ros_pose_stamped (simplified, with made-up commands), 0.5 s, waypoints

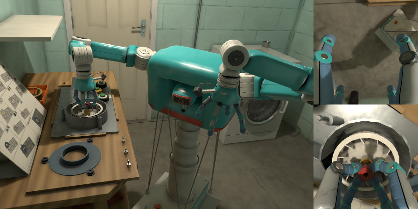R 435 -294 95, 0 0 -100, 86 50 0, 21, tips 0 -17 122, 17 0 121, 0 17 121, -17 0 121. L 394 262 209, 0 0 -100, 0 -100 0, 126, tips 0 73 123, 73 0 123, 0 -73 123, -73 0 123. Base. Camera 1054 435 603, -75 -46 -47, -55 83 6
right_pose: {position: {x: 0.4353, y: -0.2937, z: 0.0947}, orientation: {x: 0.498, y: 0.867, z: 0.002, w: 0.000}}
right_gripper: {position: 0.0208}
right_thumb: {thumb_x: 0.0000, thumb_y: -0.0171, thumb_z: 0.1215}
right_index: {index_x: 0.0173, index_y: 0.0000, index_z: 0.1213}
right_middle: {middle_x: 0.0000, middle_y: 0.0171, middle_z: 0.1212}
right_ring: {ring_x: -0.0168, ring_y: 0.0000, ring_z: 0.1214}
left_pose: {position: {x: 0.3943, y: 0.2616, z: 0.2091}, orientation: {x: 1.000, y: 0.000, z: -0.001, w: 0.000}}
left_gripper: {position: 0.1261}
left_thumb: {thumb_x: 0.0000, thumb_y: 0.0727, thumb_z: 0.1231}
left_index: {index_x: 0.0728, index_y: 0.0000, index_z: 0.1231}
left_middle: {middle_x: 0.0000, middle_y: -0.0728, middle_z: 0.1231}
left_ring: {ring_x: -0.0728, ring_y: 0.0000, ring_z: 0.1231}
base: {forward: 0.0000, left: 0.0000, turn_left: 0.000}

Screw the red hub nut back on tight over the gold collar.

right_pose: {position: {x: 0.4360, y: -0.2939, z: 0.0838}, orientation: {x: 0.498, y: 0.867, z: 0.002, w: 0.000}}
right_gripper: {position: 0.0061}
right_thumb: {thumb_x: 0.0000, thumb_y: -0.0069, thumb_z: 0.1167}
right_index: {index_x: 0.0020, index_y: 0.0000, index_z: 0.1136}
right_middle: {middle_x: 0.0000, middle_y: 0.0032, middle_z: 0.1142}
right_ring: {ring_x: -0.0015, ring_y: 0.0000, ring_z: 0.1137}
left_pose: {position: {x: 0.3943, y: 0.2616, z: 0.2091}, orientation: {x: 1.000, y: 0.000, z: 0.000, w: 0.000}}
